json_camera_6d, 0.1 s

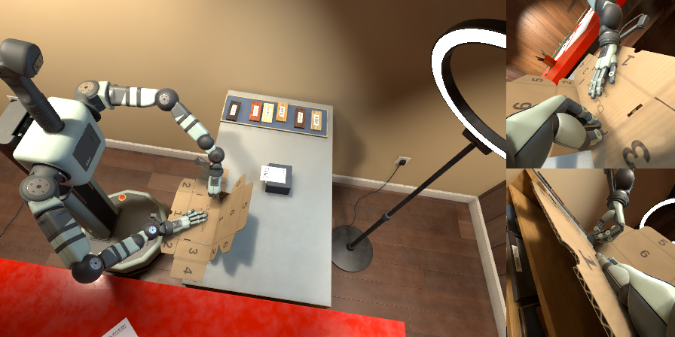R -279 250 1414, 35 30 89, 85 -50 -16, 24, tips 46 87 62, 23 120 80, 4 129 85, -14 122 82. L -181 117 1404, -8 52 85, 2 -85 52, 0, tips 13 -29 104, 17 -41 104, 3 -43 105, -10 -44 102. Base. Camera 2179, 7 -50 -86
{"right": {"position": [-0.279, 0.250, 1.414], "rotation": [-0.399, -0.809, 0.431, 0.849, -0.504, -0.159], "gripper": 0.024, "thumb": [0.046, 0.087, 0.062], "index": [0.023, 0.120, 0.080], "middle": [0.004, 0.129, 0.085], "ring": [-0.014, 0.122, 0.082]}, "left": {"position": [-0.181, 0.117, 1.404], "rotation": [-0.997, -0.061, -0.052, 0.025, -0.854, 0.519], "gripper": 0.000, "thumb": [0.013, -0.029, 0.104], "index": [0.017, -0.041, 0.104], "middle": [0.003, -0.043, 0.105], "ring": [-0.010, -0.044, 0.102]}, "base": [0.000, 0.000, 0.000]}

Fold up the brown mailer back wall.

{"right": {"position": [-0.282, 0.257, 1.422], "rotation": [-0.397, -0.810, 0.432, 0.864, -0.489, -0.123], "gripper": 0.021, "thumb": [0.047, 0.086, 0.063], "index": [0.023, 0.118, 0.084], "middle": [0.003, 0.124, 0.091], "ring": [-0.015, 0.118, 0.086]}, "left": {"position": [-0.187, 0.129, 1.423], "rotation": [-0.997, -0.051, -0.059, 0.014, -0.856, 0.517], "gripper": 0.000, "thumb": [0.014, -0.047, 0.096], "index": [0.016, -0.034, 0.100], "middle": [0.004, -0.037, 0.101], "ring": [-0.010, -0.042, 0.101]}, "base": [0.000, 0.000, 0.000]}
